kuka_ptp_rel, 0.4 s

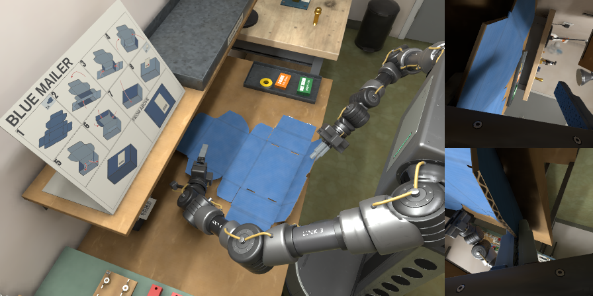R joints 25 50 -78 130 -9 -31 0, 326 -80 56, 34 75 -57, -85 -3 -53, 3. L joints 52 29 -77 52 -14 43 137, 669 132 65, 34 -92 -20, 7 -19 98, 100. Torso joints 766. Base. Camera 269 705 1073, 29 -52 -80, -87 -50 0

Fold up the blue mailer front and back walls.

R: PTP_REL {A1 13.98, A2 -2.24, A3 -2.09, A4 -3.69, A5 -18.45, A6 8.31, A7 30.04}
R: GRIP(0.0)
L: PTP_REL {A1 -0.04, A2 -0.12, A3 -0.05, A4 -0.23, A5 0.04, A6 0.11, A7 -0.06}
L: GRIP(100.0)
SET_torso({t1 1.0})
